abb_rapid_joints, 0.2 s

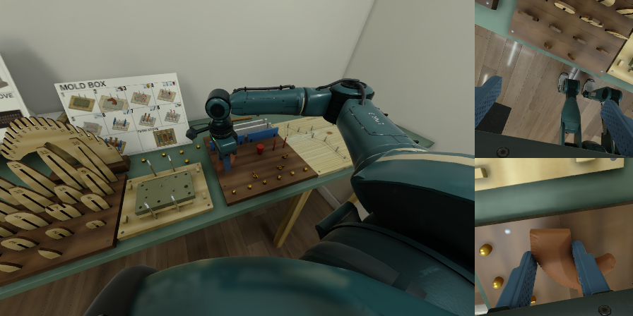R joints 90 48 -93 105 89 -88 -26, 453 -207 54, 1 -1 -100, 99 -11 1, 40. L joints -25 135 37 90 130 -93 25, 438 325 298, 0 0 -100, 0 -100 0, 110. Torso joints 373. Base. Head -31 43. Camera 100 -43 436, 62 -38 -68, -52 -85 0
T_ROB_R: MoveAbsJ [89.9,47.9,-92.7,105.1,88.5,-87.8,-26.4], vmax, fine, tool0;
T_ROB_R: g_MoveTo 39.9;
T_ROB_L: MoveAbsJ [-25.0,135.3,37.0,89.9,130.1,-92.8,25.4], vmax, fine, tool0;
T_ROB_L: g_MoveTo 110.0;
Set_torso [372.7];
Set_base [0.0,0.0,0.0];
Set_head [-31.5,43.0];

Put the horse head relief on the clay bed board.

T_ROB_R: MoveAbsJ [89.6,42.7,-92.4,106.7,88.2,-88.3,-40.6], vmax, fine, tool0;
T_ROB_R: g_MoveTo 30.0;
Set_base [-0.1,-0.2,0.0];
Set_head [-31.4,43.0];
